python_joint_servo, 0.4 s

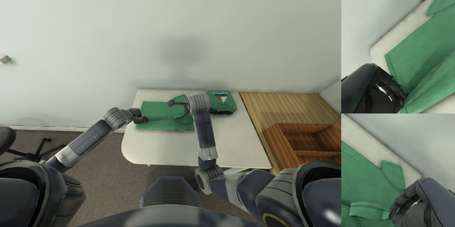R joints -31 23 13 106 -17 -93 14, 493 -92 898, 0 0 -100, 100 -6 0, 0, tips 15 43 123, 21 55 125, 4 53 124, -13 50 122, -27 52 110. L joints 68 48 -98 114 24 -73 44, 456 188 848, 0 0 -100, -100 6 0, 0, tips 15 -46 121, 21 -54 125, 4 -57 124, -12 -52 122, -27 -55 109. Torso joints 568. Base. Head 0 54. Camera 107 1 1420, 59 0 -81, 0 -100 0
right.servo_j([-0.538, 0.396, 0.228, 1.858, -0.297, -1.621, 0.246])
right.gripper.move(0.000)
right.move_thumb(0.015, 0.043, 0.123)
right.move_index(0.021, 0.055, 0.125)
right.move_middle(0.004, 0.053, 0.124)
right.move_ring(-0.013, 0.050, 0.122)
right.move_little(-0.027, 0.052, 0.110)
left.servo_j([1.185, 0.844, -1.709, 1.989, 0.417, -1.267, 0.760])
left.gripper.move(0.000)
left.move_thumb(0.015, -0.046, 0.121)
left.move_index(0.021, -0.054, 0.125)
left.move_middle(0.004, -0.057, 0.124)
left.move_ring(-0.012, -0.052, 0.122)
left.move_little(-0.027, -0.055, 0.109)
torso.move(0.568)
base.move(0.000, 0.000, 0.000)
head.move(0.000, 0.943)

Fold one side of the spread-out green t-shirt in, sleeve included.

right.servo_j([-0.513, 0.481, 0.283, 1.660, -0.270, -1.591, 0.203])
right.move_thumb(0.017, 0.054, 0.118)
right.move_index(0.020, 0.045, 0.121)
right.move_middle(0.004, 0.052, 0.124)
left.servo_j([1.074, 0.879, -1.619, 1.892, 0.537, -1.328, 0.730])
left.move_thumb(0.017, -0.054, 0.118)
left.move_index(0.020, -0.048, 0.122)
left.move_middle(0.004, -0.055, 0.123)
head.move(-0.002, 0.943)
